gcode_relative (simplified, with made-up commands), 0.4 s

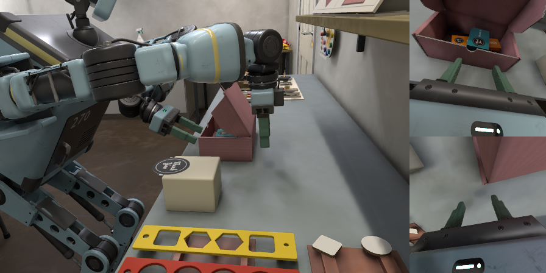R 673 -157 77, 5 1 -100, 1 100 1, 60. L 474 -51 42, 89 1 -46, 1 -100 -1, 70. Base. Camera 687 -852 349, -21 91 -36, 98 20 -7

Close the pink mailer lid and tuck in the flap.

T1 G91 G1 X-2.4 Y79.6 Z-22.8 A0.1 B2.3 C0.1 S60.0
